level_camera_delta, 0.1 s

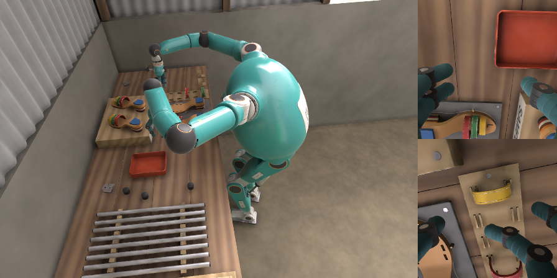R -327 860 1339, 0 100 -1, 6 1 100, 68, tips 0 -55 145, 12 55 147, -12 4 144. L -233 756 802, 1 100 0, -100 1 -7, 73, tips 0 46 145, 12 -44 146, -12 -44 147. Base. Camera 956, -3 71 71, 100 4 0

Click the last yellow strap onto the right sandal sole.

R495510510501500501501t500500500i500501500m500501501 L500500500500500500499t500500500i500500500m500500500 B500500500
